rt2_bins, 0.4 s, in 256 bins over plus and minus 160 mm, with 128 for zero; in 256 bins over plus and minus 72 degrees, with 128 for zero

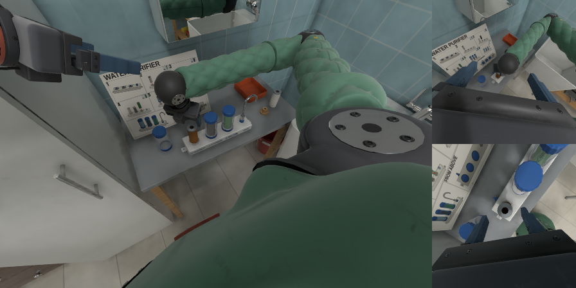R 513 -229 180, 18 -23 -96, -81 -59 0, 70. L 463 -75 504, 30 -75 -59, -93 -38 0, 110. Camera 116 -45 666, 43 -34 -83, -62 -79 0

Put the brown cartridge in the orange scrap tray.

0 127 127 126 128 128 127 92 128 128 128 128 128 128 0
